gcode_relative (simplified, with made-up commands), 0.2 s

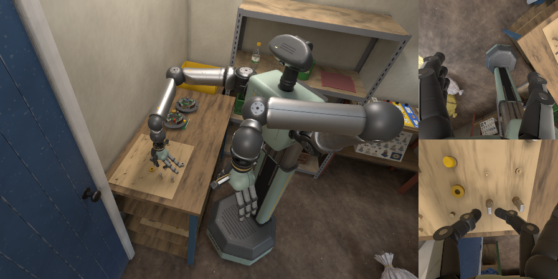R 541 -260 103, 0 0 -100, -69 72 0, 21, tips 0 -20 145, 23 102 129, 0 18 146, -23 102 130. L 495 267 508, 0 0 -100, 0 -100 0, 126, tips 0 76 145, 23 -74 147, 0 -74 147, -23 -74 147. Base. Camera 809 546 1135, -42 -58 -70, -85 52 8

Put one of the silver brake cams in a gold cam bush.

T1 G91 G1 X7.2 Y10.3 Z-10.0 A0.0 B-0.1 C0.6 S21.1
T2 G91 G1 X-0.2 Y0.4 Z0.0
